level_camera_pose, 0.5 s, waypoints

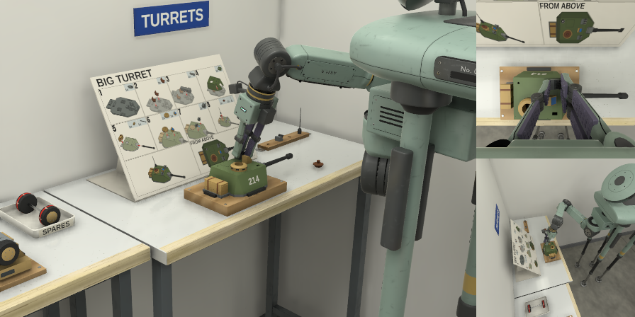R 18 513 1466, -25 94 24, 69 0 73, 18. Base. Camera 612, 1 34 94, 100 -2 0
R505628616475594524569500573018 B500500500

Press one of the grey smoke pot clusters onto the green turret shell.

R504633617475594523569500573000
